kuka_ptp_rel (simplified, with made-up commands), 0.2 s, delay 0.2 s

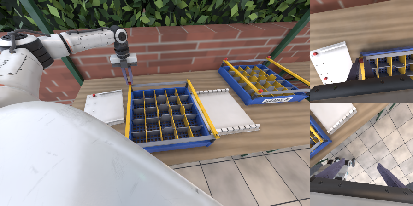R joints 95 77 -67 116 -75 114 47, 349 -371 296, 0 1 -100, -8 -100 -1, 128. L joints 92 67 -95 82 91 -87 -125, 484 459 139, 0 0 -100, 65 -76 0, 17. Torso joints 385. Base. Head 33 50. Camera 133 41 550, 54 35 -76, 54 -84 0

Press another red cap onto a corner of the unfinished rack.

R: PTP_REL {A1 0.02, A2 -0.23, A3 -0.03, A4 -0.15, A5 -0.04, A6 0.07, A7 0.09}
L: PTP_REL {A1 -0.63, A2 -0.26, A3 -0.09, A4 -0.45, A5 -0.05, A6 0.65, A7 -0.19}
L: GRIP(0.5)
